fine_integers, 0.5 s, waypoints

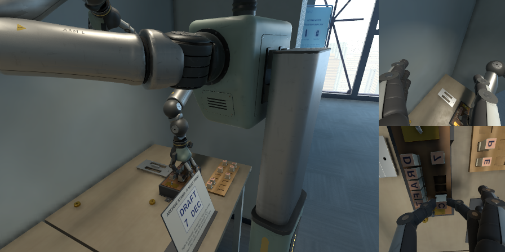R 304 14 870, -1 2 -100, -98 -20 1, 15, tips 0 -18 144, 23 79 145, 0 15 146, -23 78 145. L 491 137 1458, 67 -60 -43, -67 -74 -1, 126, tips 0 76 145, 23 -74 147, 0 -74 147, -23 -74 147. Base. Camera -237 598 1423, 59 -71 -37, -77 -63 -3
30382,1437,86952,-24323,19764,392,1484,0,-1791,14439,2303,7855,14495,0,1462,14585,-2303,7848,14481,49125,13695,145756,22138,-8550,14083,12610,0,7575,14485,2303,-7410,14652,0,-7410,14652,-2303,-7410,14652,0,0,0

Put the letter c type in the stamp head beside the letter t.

30349,1598,86007,-24324,19766,390,40,0,-807,14067,2303,7786,14536,0,-6,14013,-2303,7814,14479,49120,13690,145750,22139,-8565,14094,12610,0,7575,14485,2303,-7410,14652,0,-7410,14652,-2303,-7410,14652,-1,4,0
